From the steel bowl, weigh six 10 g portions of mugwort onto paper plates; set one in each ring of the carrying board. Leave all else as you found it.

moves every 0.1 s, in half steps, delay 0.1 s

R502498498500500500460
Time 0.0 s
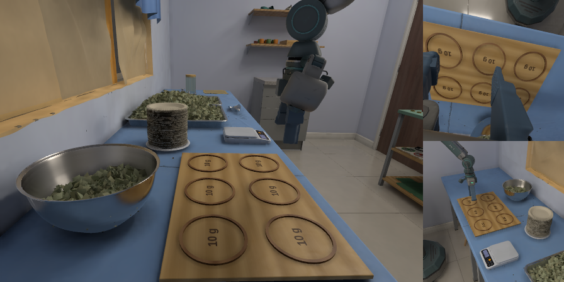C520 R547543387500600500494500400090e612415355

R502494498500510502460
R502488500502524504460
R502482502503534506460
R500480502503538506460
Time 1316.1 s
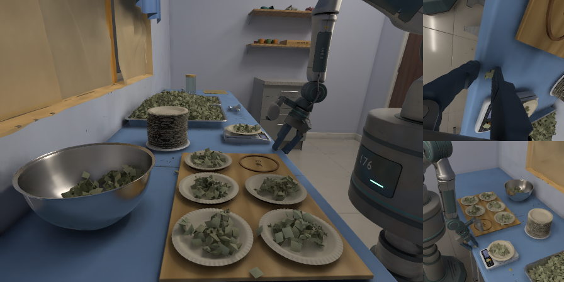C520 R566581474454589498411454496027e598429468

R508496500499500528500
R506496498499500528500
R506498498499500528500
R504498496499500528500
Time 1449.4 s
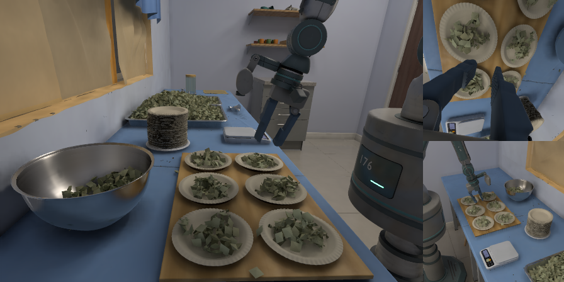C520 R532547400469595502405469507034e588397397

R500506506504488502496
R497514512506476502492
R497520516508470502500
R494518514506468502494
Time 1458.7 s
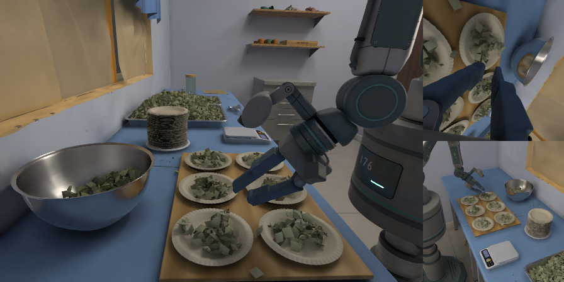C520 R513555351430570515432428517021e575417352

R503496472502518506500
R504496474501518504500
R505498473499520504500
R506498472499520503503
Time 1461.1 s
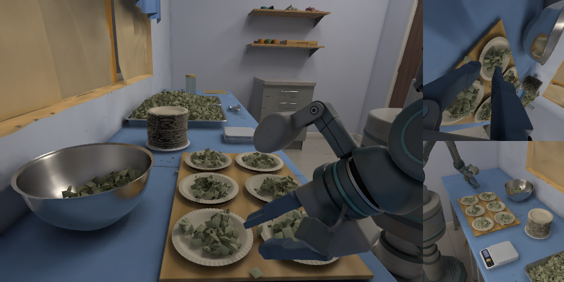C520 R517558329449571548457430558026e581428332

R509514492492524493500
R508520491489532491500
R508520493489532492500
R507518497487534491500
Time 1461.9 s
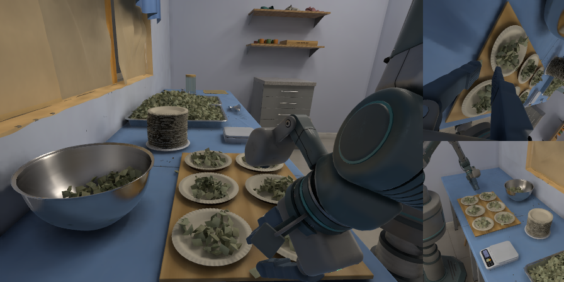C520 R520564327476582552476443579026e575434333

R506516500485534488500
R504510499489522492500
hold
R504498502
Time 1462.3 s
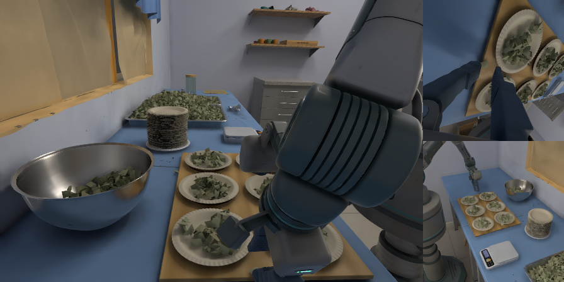C520 R520568327494588547490453587026e570438336

hold
hold
hold
R501510508500502500500
R501524514502506500500
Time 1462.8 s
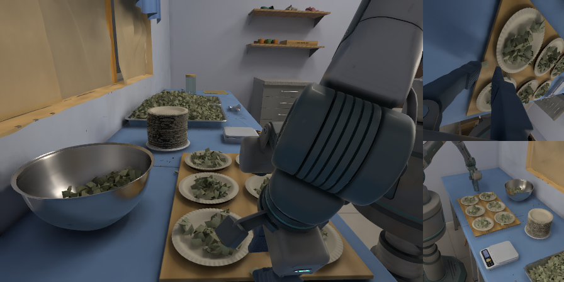C520 R521568327495588547490453588026e570437336

R500534520502508500500
R498530518502508500500
R501522512
R502514504
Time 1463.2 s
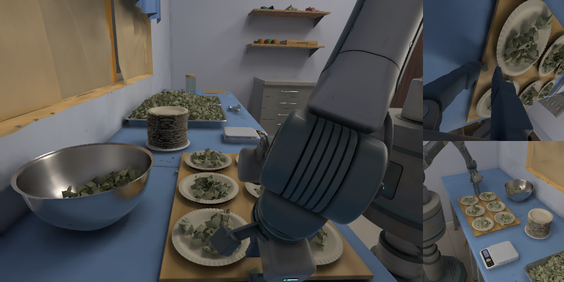C520 R520574330497588548494452587026e567442336

R502510500
R502508500502500500496
R502506500506500500500
R502500498512500501493
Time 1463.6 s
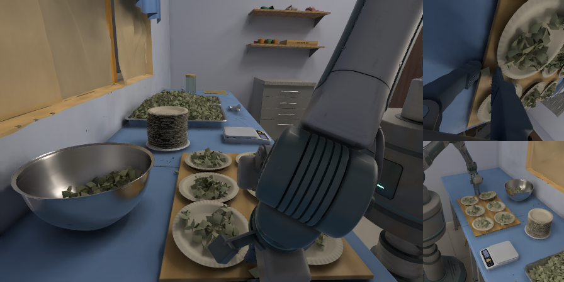C520 R520577330497587549495451587026e566445335

R502498496516500503500
R502496496518500501497
R502498496518500501500
R502498498518500501500
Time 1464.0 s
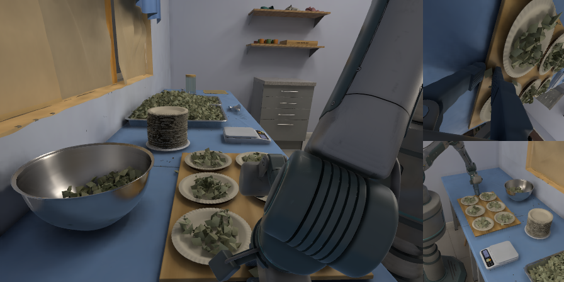C520 R520578329497582557495443582017e567450331

R502498498518500501500
R502498498516500501500
R502498498510498500500
R502498500504498500497
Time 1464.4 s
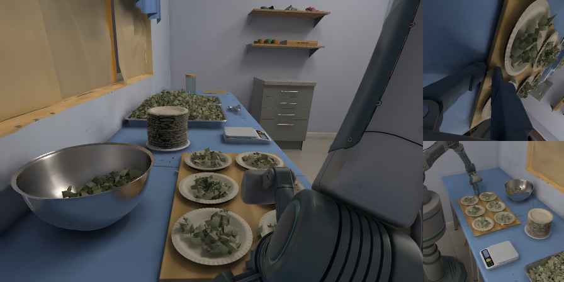C520 R520577328497575567496433574016e567457327

hold
hold
hold
hold
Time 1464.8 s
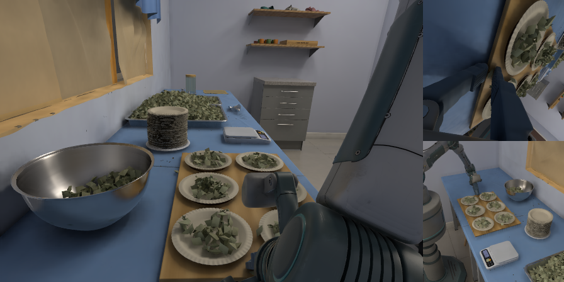C520 R520578328496573568495432573013e567458327

hold
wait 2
R502498502510500501500
R502498502520500501496
R504500498526500501500
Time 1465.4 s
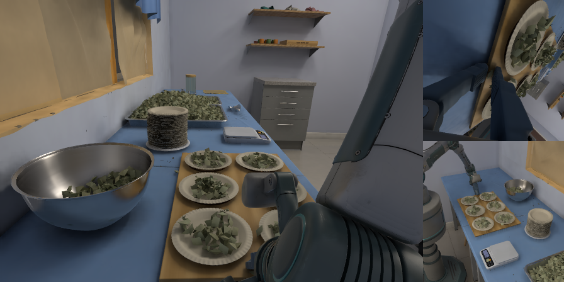C520 R520577328496572569495431572013e567459326

R502498496524500503494
R502498498520500503500
R502498498512500501500
R502498500506500500500
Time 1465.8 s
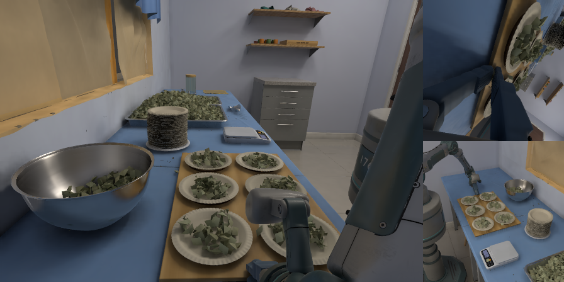C520 R520578327495560580497420560003e568469322

R502498502
hold
hold
R502498502
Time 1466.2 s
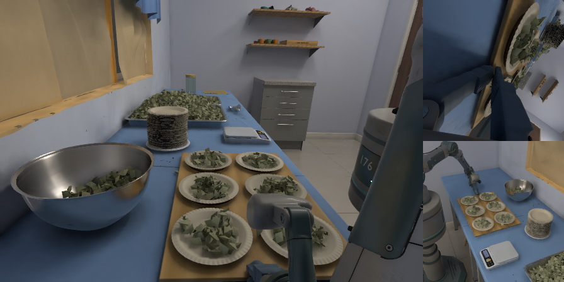C520 R520578327495557582497418557003e569471321

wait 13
R502494502
R502488502
R502484502
R502482502
R502476502
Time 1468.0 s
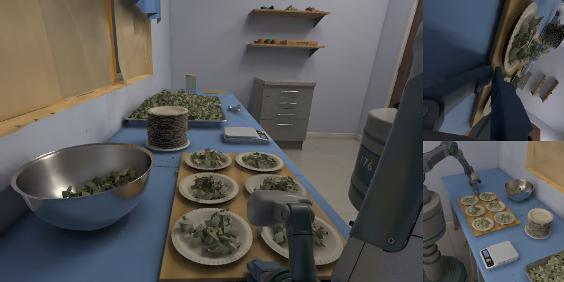C520 R520576327495558582497418557003e569470321

R502470502
R502466502
R502468502
R500478500
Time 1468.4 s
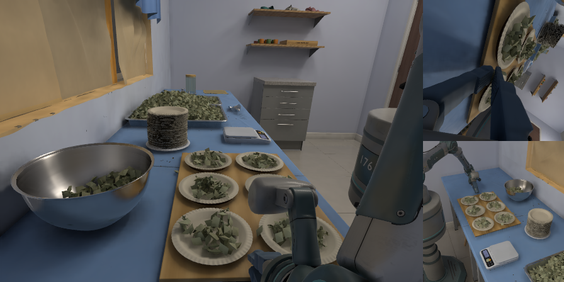C520 R521572327495558582497418557003e569466322

R502490502
hold
R502496502
hold
hold
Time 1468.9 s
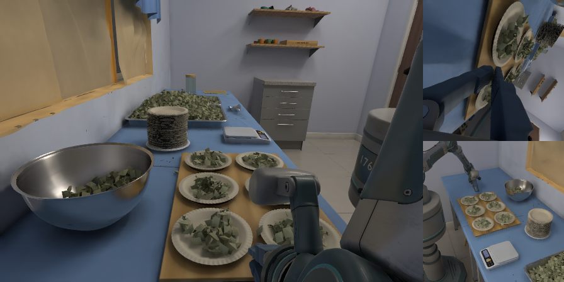C520 R521569327495558582497418557003e569464322

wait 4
R498478504498500500500
R491462510492498500500
R477464521480496499500
R464484532470496498500
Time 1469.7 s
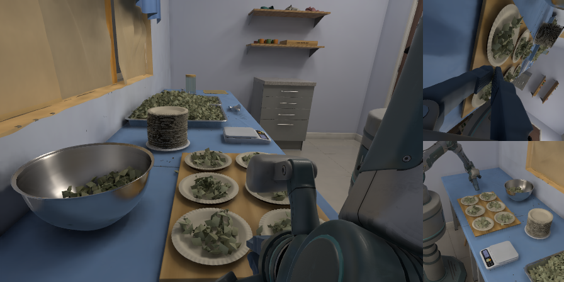C520 R519565328494560580496420560003e570460323

R455498539466496498500
R455500539464496497500
R457500541462494497500
R456498540462494497500
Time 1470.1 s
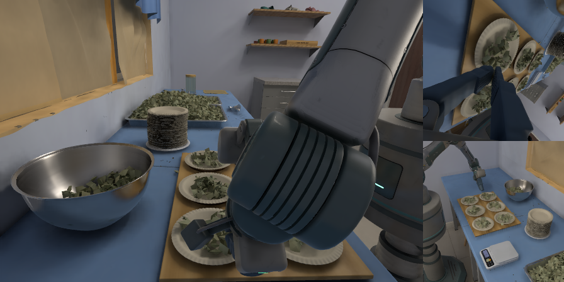C520 R510565335494577563492436577003e566447334

R457500544464494496500
R461502542466494496500
R470512533472496499500
R481520522482498500511
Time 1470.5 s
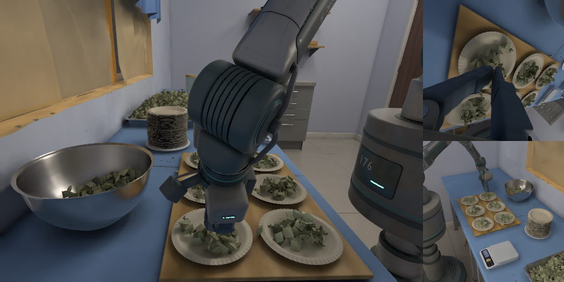C520 R502566343494590543487457589003e562438347

R494514515
R498498514496500499522
R500486512
R500484514
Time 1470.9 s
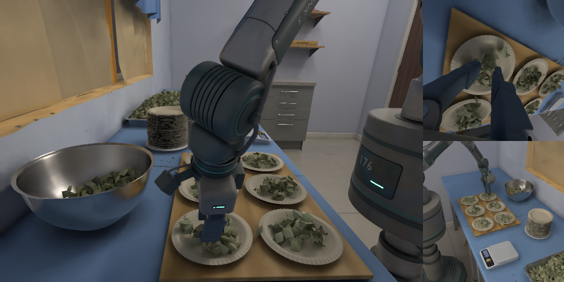C520 R500568346495593537487463592026e559437352

R501488510
hold
hold
hold
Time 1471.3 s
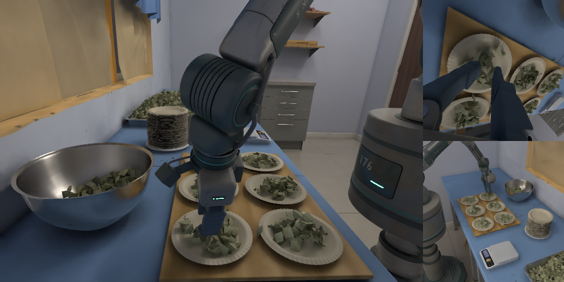C520 R500566347495593537487463592026e560436353

hold
hold
R504464501502500500506
R506430497502500500525
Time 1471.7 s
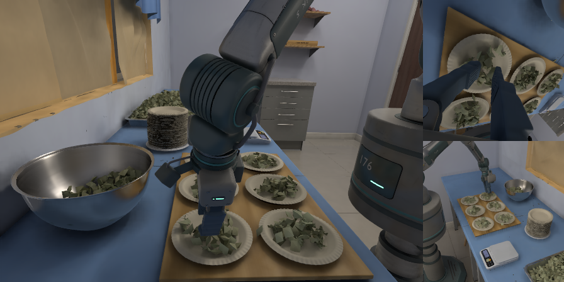C520 R500566347495593537487463592026e560436353

R520408485506500503500
R538412475510502501523
R549416465516504500500
R554418463518504500525
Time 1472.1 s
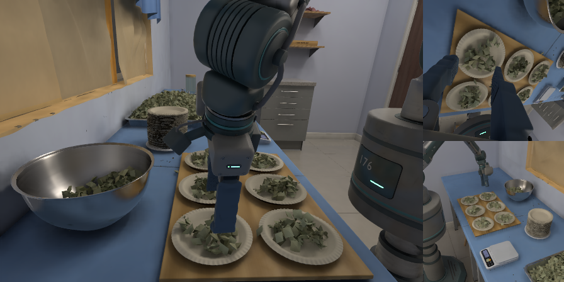C520 R505549344494591541488458590071e567426353

R557418463518504502500
R556422469516504502500
R538448482
R517480494506502499500
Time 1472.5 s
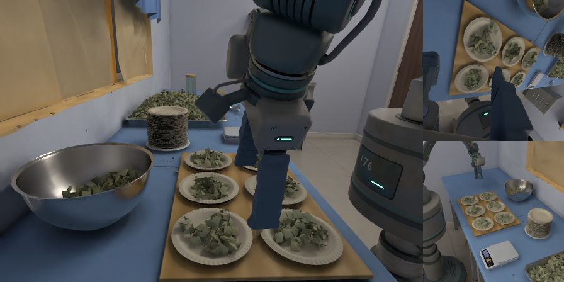C520 R515534336493585551491448585090e577419348

R502498502
hold
hold
hold
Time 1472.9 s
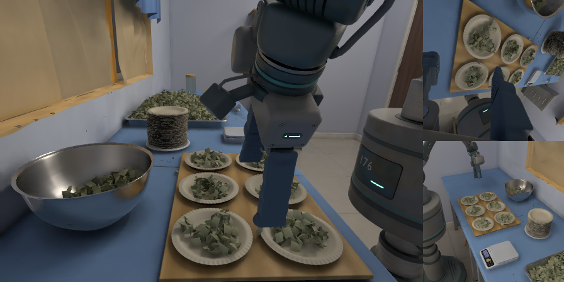C520 R516533336494585553491447584090e578418347

hold
hold
hold
hold
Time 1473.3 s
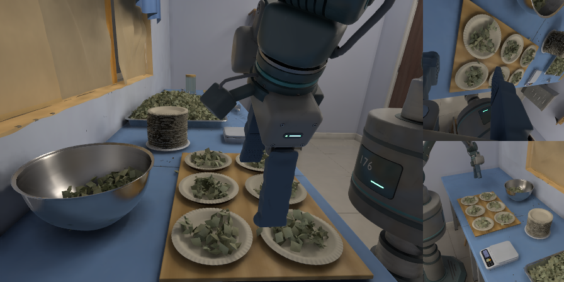C520 R516533336494585553491447584090e578418347

hold
hold
hold
hold
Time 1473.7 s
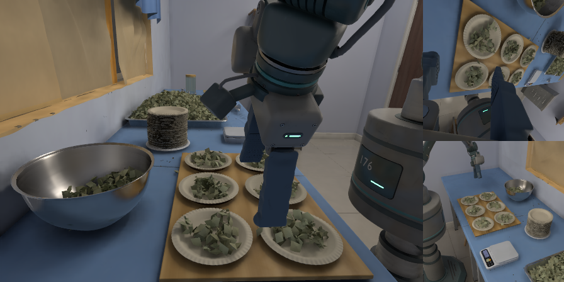C520 R516533336494585553491447584090e578418347

done
